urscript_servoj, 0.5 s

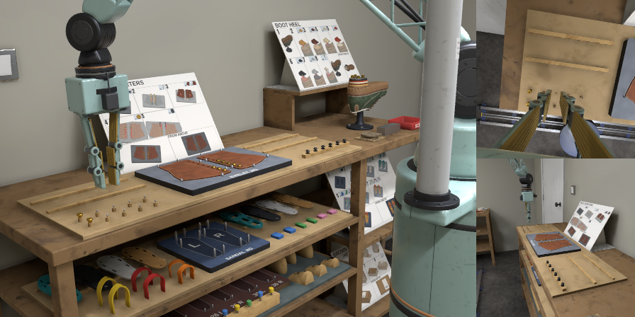R joints -31 42 101 -1 37 33, 702 400 99, 0 -2 -100, -1 -100 2, 25. Torso joints 161. Camera -433 1061 477, 69 -67 -26, -70 -71 -2
servoj([-0.5432, 0.7377, 1.7700, -0.0235, 0.6440, 0.5685])
rq_move(219)
set_torso([0.161])

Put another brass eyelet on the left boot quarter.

servoj([-0.6291, 0.8107, 1.6885, -0.0009, 0.6425, 0.6350])
